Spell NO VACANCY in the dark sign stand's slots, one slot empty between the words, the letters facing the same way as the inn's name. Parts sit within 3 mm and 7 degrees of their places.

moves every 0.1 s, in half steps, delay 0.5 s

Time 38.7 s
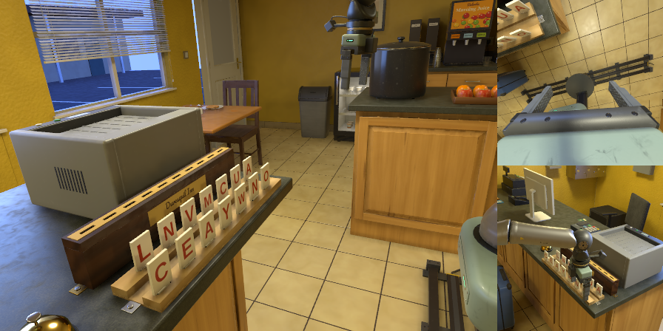C520 R571539482494600499562504579110e629477410

hold
R500496500
R500482500e500482500
R500466500e500464500
R500454500e500456500
R500448500e500458500
R500454500e500460500
R500460500e500460500
R500460500e500460500
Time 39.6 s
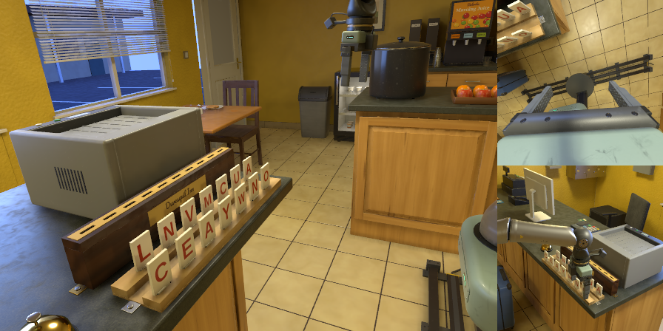C520 R571536482494600499562504579110e629476410

R500460500e500460500
R500466500e500460500
R500478500e500464500
hold
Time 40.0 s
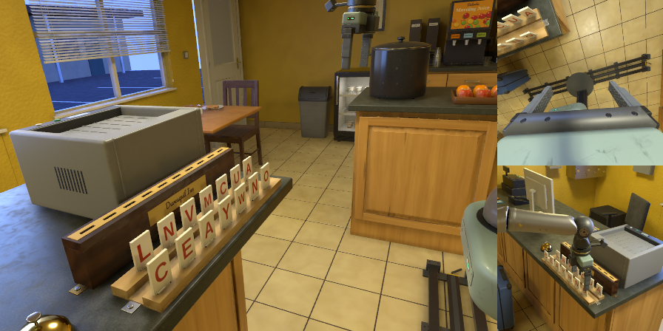C520 R571526482494600499562504579110e629466410

hold
hold
hold
hold
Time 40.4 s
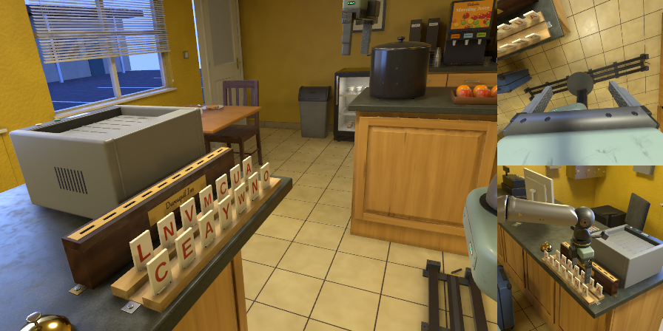C520 R571518482494600499562504579110e629458410

R487500489498486504487
R474502478499470510474
R461502465499462514500
R452502456497458514487
R441504445497454516500
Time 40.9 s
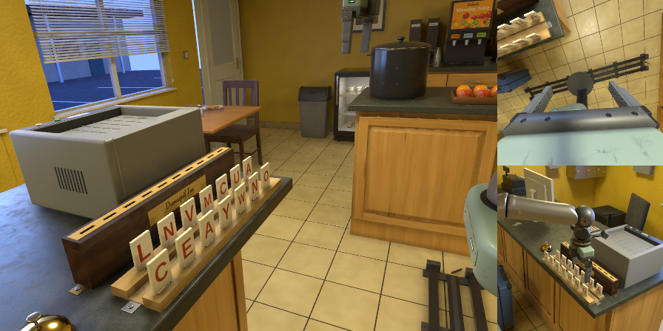C520 R571517482494600499562504579110e629455410

R433506437497452518487
R426504428497450518500
R420506424497448518487
R417506420495446518500
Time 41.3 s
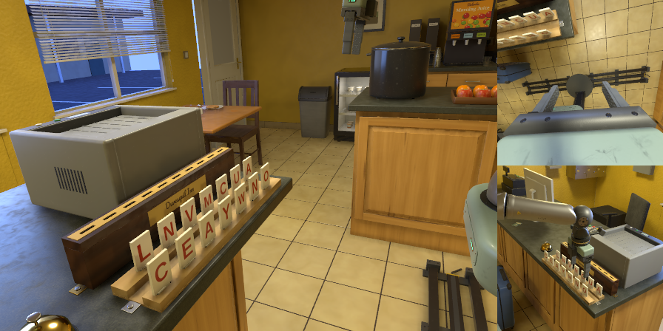C520 R566518477488599497546508589084e629455409

R419506420495446518487
R424504426497450518500
R430504431497452518500
R441504443497454518500
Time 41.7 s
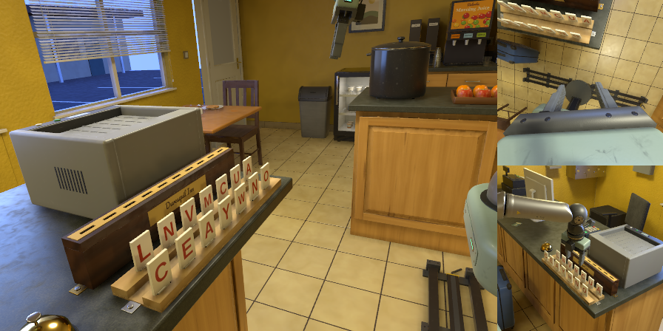C520 R551519464478597489509514599058e629455407

R452504450497456516500
R463502461497460514500
R474500472497468512500
R487500485498482506500
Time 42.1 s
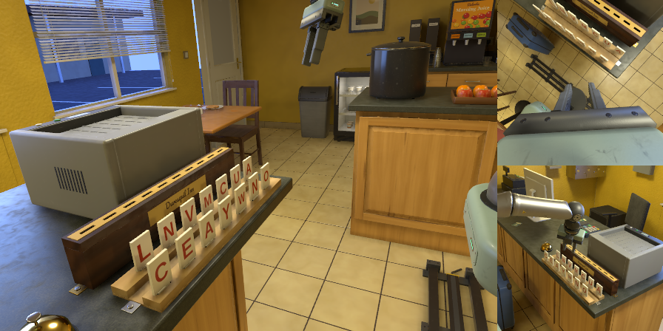C520 R534520446472593476468514594032e624456409

R496498494498494502500
hold
hold
B500501500
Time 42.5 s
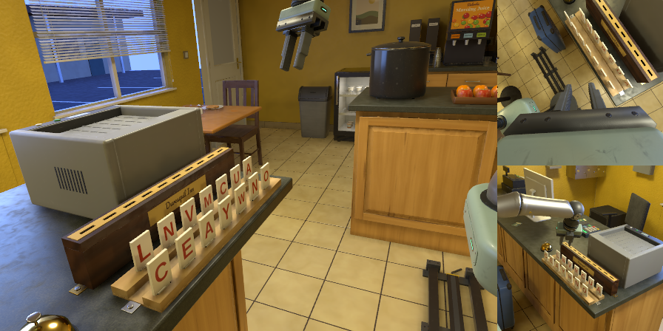C520 R523521435471589465437510577032e618457412

B500508500
B500520500
B500534500
B500546500
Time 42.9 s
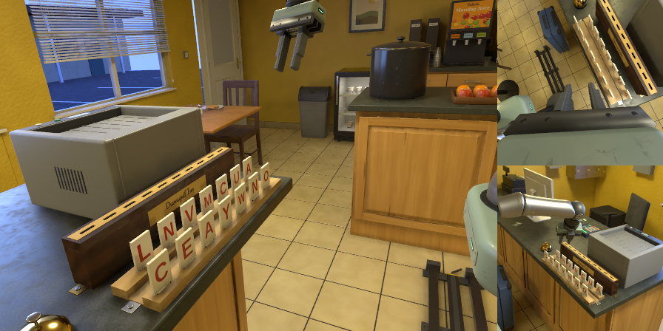C520 R521521433472588461430509571032e617457414

B500554499
B500559499
B500559500
B500555500
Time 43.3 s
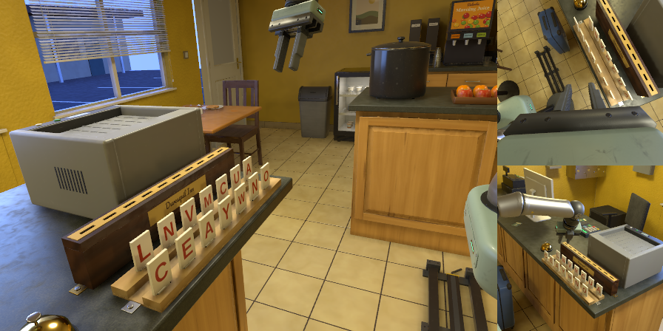C520 R519521430471588461431509571032e615457410

B500547499
B500537499
B500524500
B500510500
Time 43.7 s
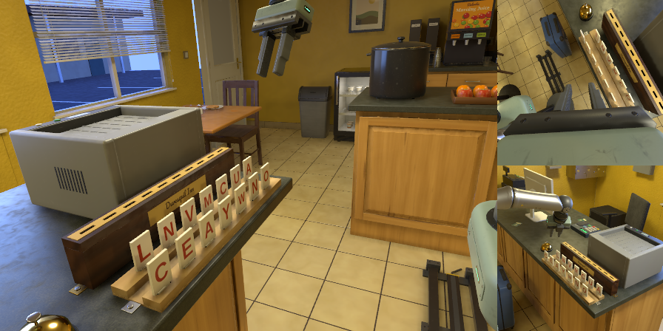C520 R510521409471588461431509571032e605457390

hold
hold
hold
hold
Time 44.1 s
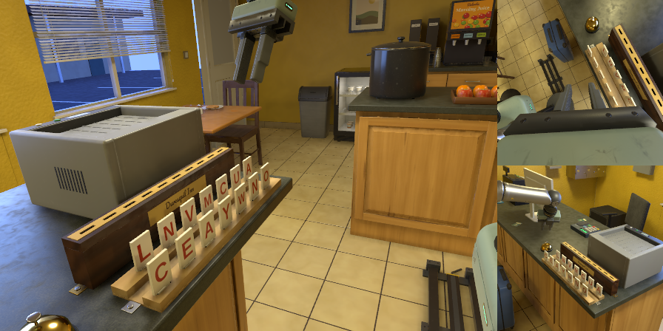C520 R500521390472588462431509572032e596457370

hold
R488512503500496502500
R474526504500492502500
R460542507498490502500
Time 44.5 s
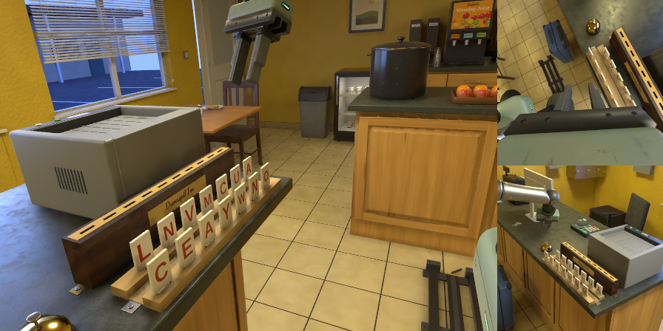C520 R499521388471588461431509572032e595457368

R452550508498490504500
R441562511500488506500
R433574511500486506500
R423584514500486504500
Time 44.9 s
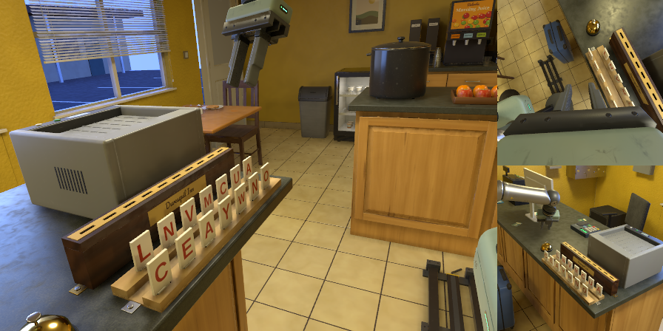C520 R497522388471588461429508570032e594458369

R421592514500488506500
R423598512498488506500
R427598510498486506500
R433600509500486506500
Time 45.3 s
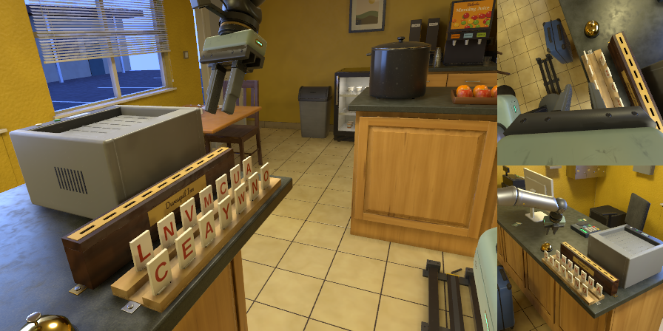C520 R486535390473587458423506564032e584462376

R442598507500488506500
R454594502500490504500
R466588501500490504500
R482576497500492504500
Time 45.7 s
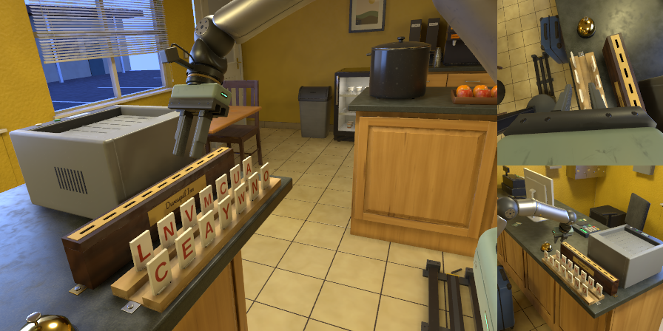C520 R469555393474585454417504555032e566475387

R492564495500494504500
R496548496
R498534498
R500516500
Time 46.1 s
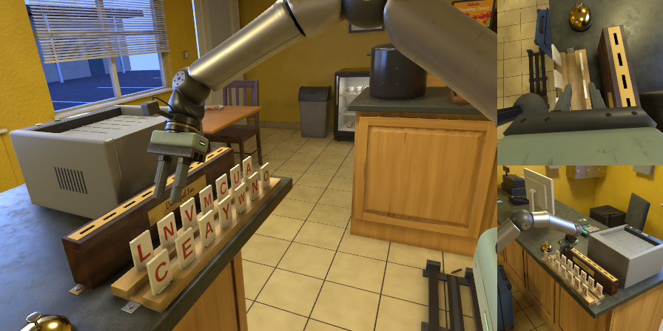C520 R457577394476584452412502547032e551491394

hold
hold
hold
hold
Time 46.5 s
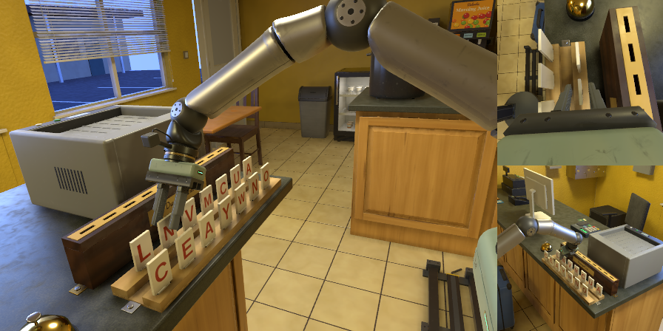C520 R455589393476584451410500543032e546499397

R502500500500500500468
hold
R500500500
hold
R500496500
R500488500
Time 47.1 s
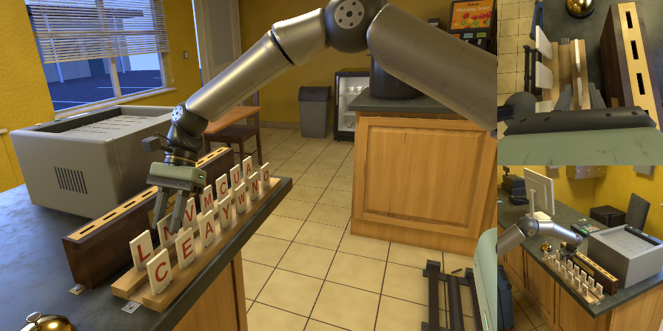C520 R455591393476584451410500543032e545500397

R500470500
R500450500
R492432495
R475422488
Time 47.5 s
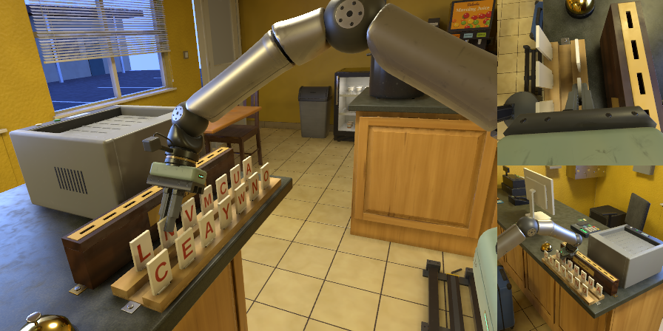C520 R455591393476584451410500543005e546500397

R458422477500500502500
R441426471
R431436465502500504500
R425454464502500504500
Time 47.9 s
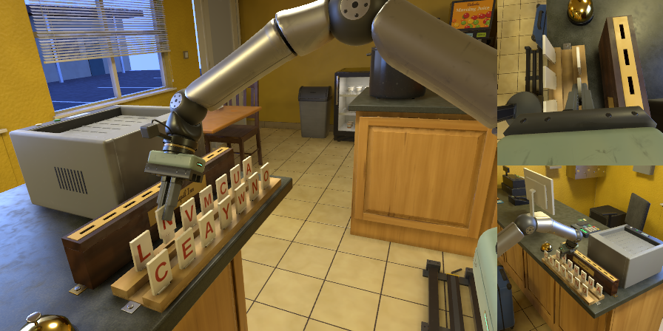C520 R455582393476584451410500543005e547497396

R427474464500500504500
R429498468500500504500
R442514473502500504500
R456526479502500504500
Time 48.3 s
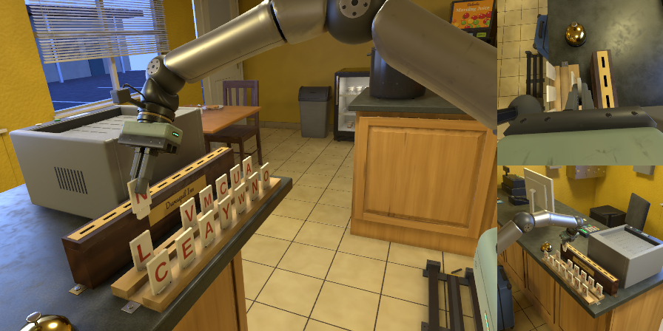C520 R445565388475584452410499543005e545497391

R471524488
hold
hold
R500498500
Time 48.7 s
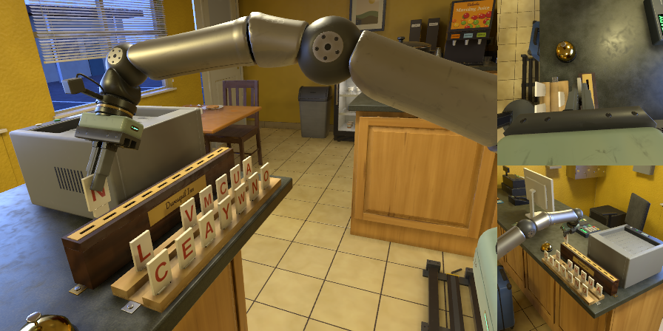C520 R429562380473584453410496543005e533511385

hold
hold
R502502500
R500506500
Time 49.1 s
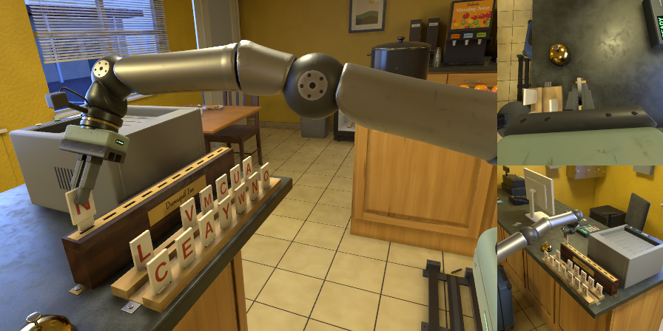C520 R424566378472584453410494543005e527523382

R500510500
R500512500500502500500
R500510502
R500510502
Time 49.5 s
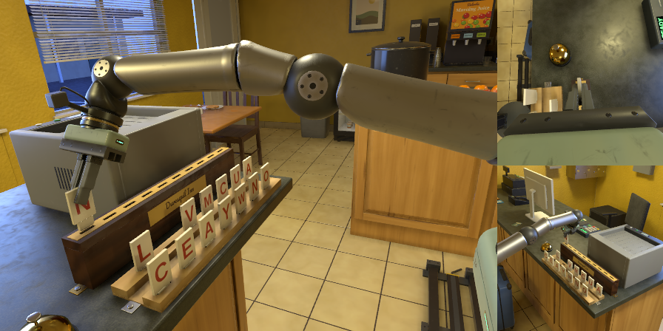C520 R424566378472584453410494543005e527523382

R498512500
R500512500
R500512500
R500510500498500500519
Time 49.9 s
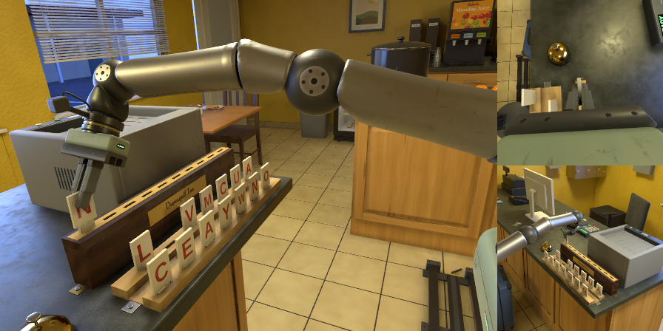C520 R424568378472584453410494544005e528522382

R500508500
hold
hold
hold
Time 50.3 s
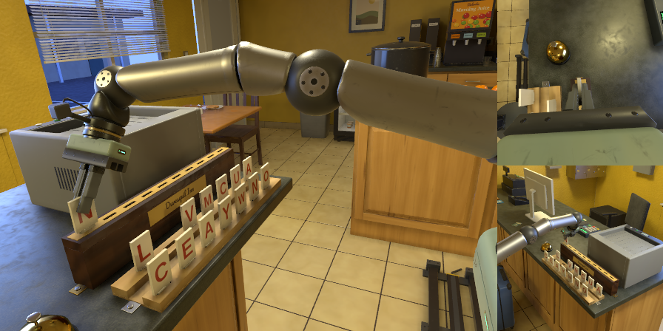C520 R424570378472584453410494544005e528522382

hold
R500484500502500502500
R502468504502500504500
R512452521502500506500
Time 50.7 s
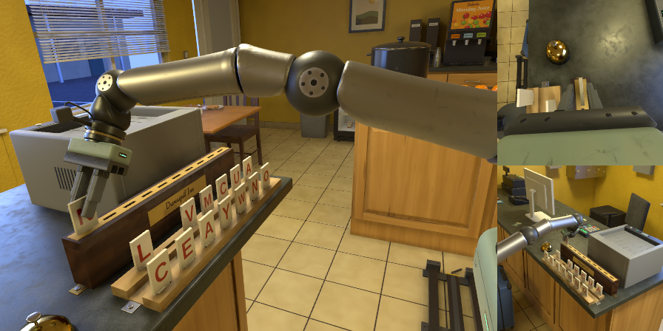C520 R424572378472583453410495544024e528522383

R522448544502500504500
R541454565502500502500
R558466576502500498500
R573480578
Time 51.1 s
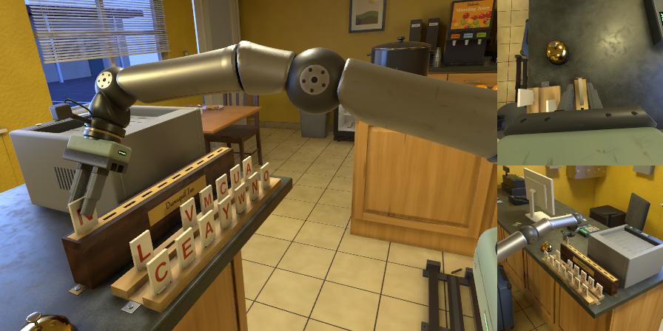C520 R424569378471584453410493544024e528521383

R576500576502500496500
R580514574502500496500
R580520572502500496500e551462540
R582524570502500494500
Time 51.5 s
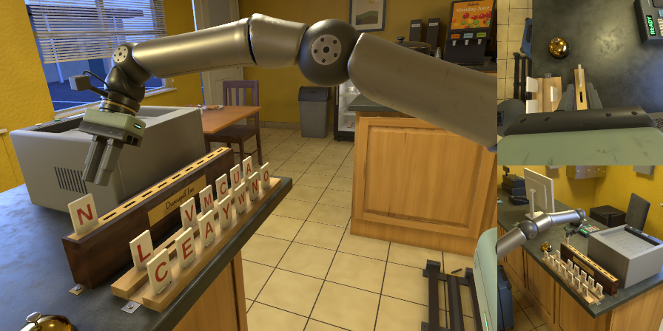C520 R431559389469584455411491544024e534511387

R582526568
R582526566502500496500
R584526566502500494500
R586528565502500494500
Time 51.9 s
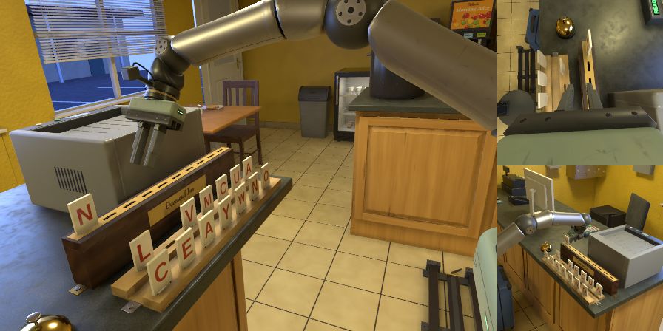C520 R448560406471585456411492544024e545499395

R585526563502500496500
R587524563502500496500
R585524563502498496500
R583528564502498496500
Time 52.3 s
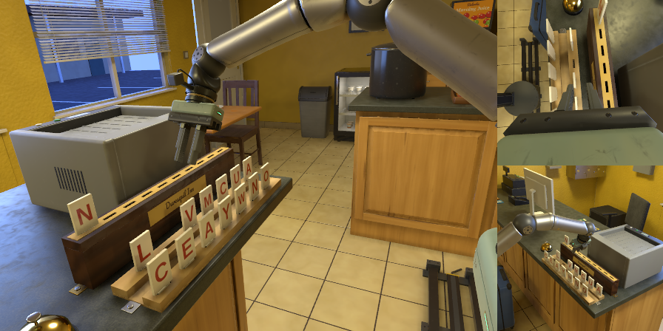C520 R466565421474586457410495544024e556492402

R582532566502500494500
R574540568
R562550569502500496500
R543554563
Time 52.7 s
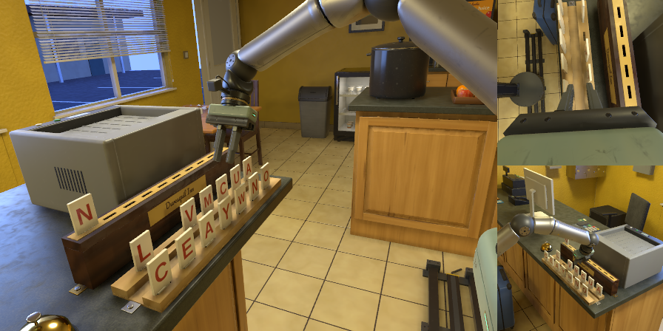C520 R485571435476587458410497544024e565489408

R524554548
R510546527
R503534510
R500516500
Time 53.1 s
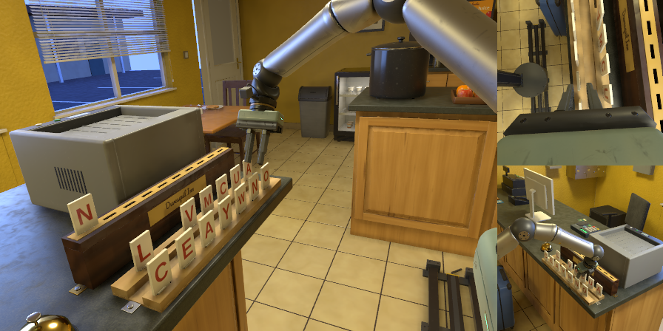C520 R502579450479589458410499544024e571490414

hold
hold
hold
hold
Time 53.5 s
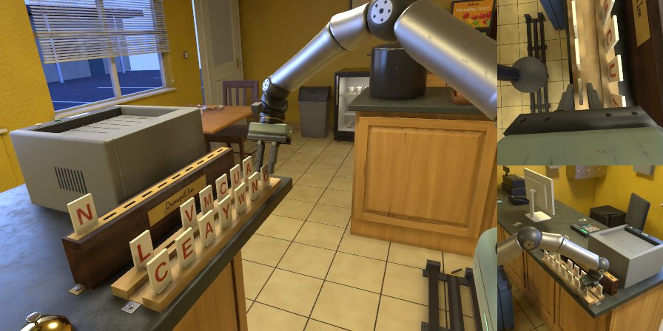C520 R507590459480589459410500544024e571497421

R500500500500500500476
hold
hold
hold
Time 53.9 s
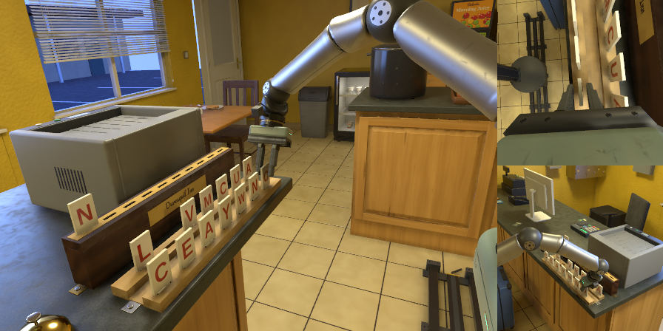C520 R507591459480589459410500544024e571498421

R500498500
R500492500
R500480500
R500460500
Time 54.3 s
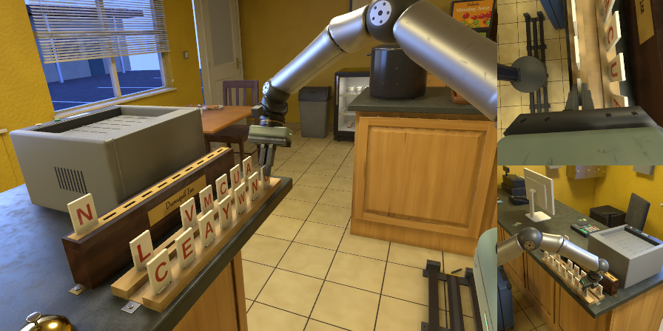C520 R507591459480589459410500544005e571498421

R496442498
R477434492
R454438482
R433444465
R424450450
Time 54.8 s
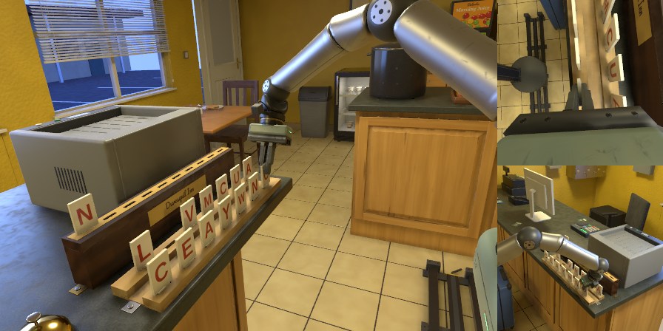C520 R507589459480589459410500544005e571497421

R421460438e472496474
R420470432
R422478430500500502500
R422482426
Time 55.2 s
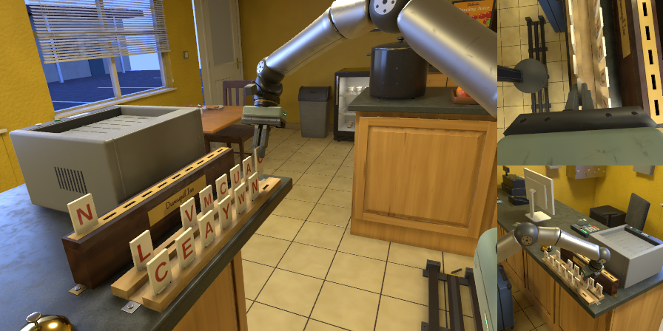C520 R502576457480589459410500544005e570494417

R424482424502500502500
R422484426502500504500
R424484426
R424484426
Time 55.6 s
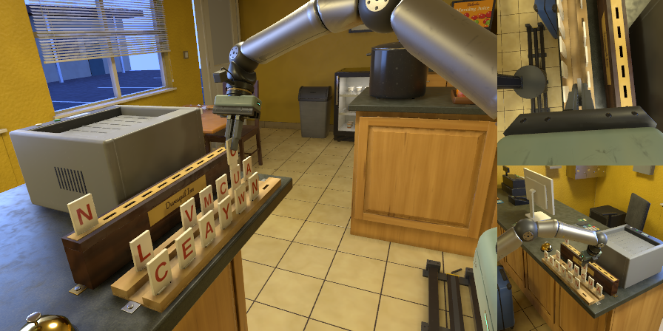C520 R485567444480589459410500544005e563493411

R424486424500500502500
R422490424500500504500
R422492424
R424498426
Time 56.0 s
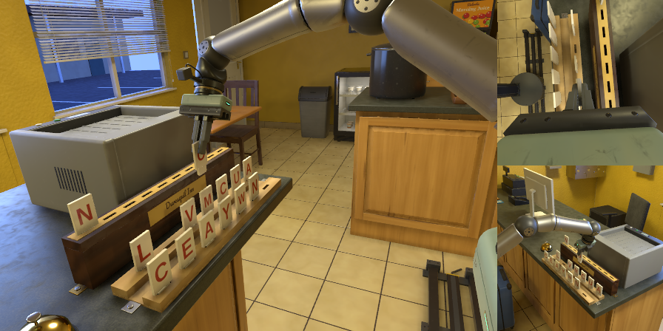C520 R467563427479589460410498543005e555494404

R428512430500500502500
R435524435
R448530450
R465530465500500502500
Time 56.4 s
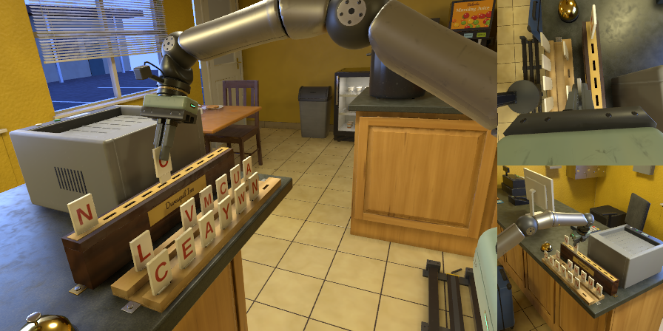C520 R450560411478589460410497543005e545500396

R483518483
hold
hold
hold
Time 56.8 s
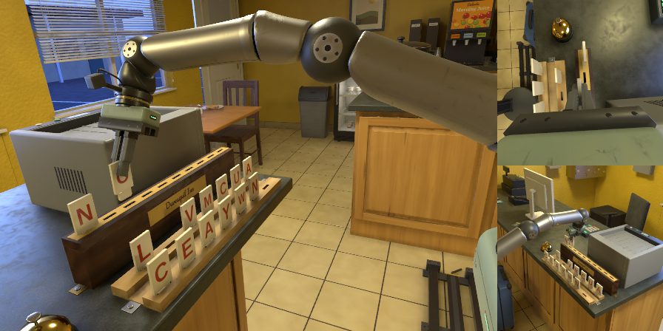C520 R435562395477589460410496543005e534513388

hold
hold
R500500502
hold
